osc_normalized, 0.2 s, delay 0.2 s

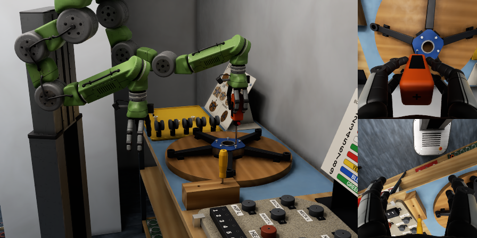R 267 -181 219, 0 0 -100, 0 100 0, 126, tips 18 -74 147, 18 74 147, -18 74 147, -18 -74 147. L 593 160 245, 0 0 -100, -37 93 0, 34, tips 19 24 146, 18 -26 146, -18 -26 146, -18 25 146. Base. Camera 629 -1594 782, -15 94 -32, 99 15 -1

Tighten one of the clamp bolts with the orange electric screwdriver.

[0.000, 0.000, 0.000, 0.000, 0.000, 0.000, -1.00, 0.000, 0.000, 0.000, 0.000, 0.000, 0.000, 0.000, 0.000, 0.000, 0.000, 0.000, 0.000, 0.001, -0.001, -0.032, 0.000, 0.000, 0.000, 0.69, 0.000, 0.000, 0.000, 0.000, 0.000, 0.000, 0.000, 0.000, 0.000, 0.000, 0.000, 0.000, 0.000, 0.000, 0.000]
